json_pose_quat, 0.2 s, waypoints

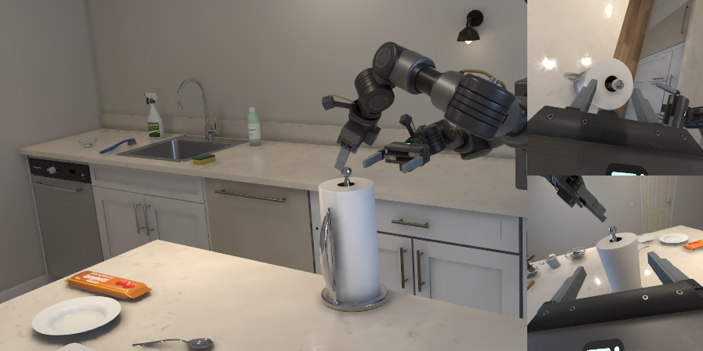R 411 314 1220, 7 99 -10, 100 -7 1, 110. L 402 499 1287, 56 -24 -79, 7 -94 34, 62. Camera -539 1865 1670, 64 -73 -24, -76 -64 -9
{"right": {"position": [0.411, 0.314, 1.220], "rotation": [0.455, -0.541, -0.506, -0.494], "gripper": 0.110}, "left": {"position": [0.402, 0.499, 1.287], "rotation": [0.153, 0.943, 0.085, 0.282], "gripper": 0.062}}

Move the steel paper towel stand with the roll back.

{"right": {"rotation": [0.455, -0.541, -0.507, -0.493]}, "left": {"position": [0.403, 0.486, 1.291], "rotation": [0.080, 0.955, 0.060, 0.280]}}
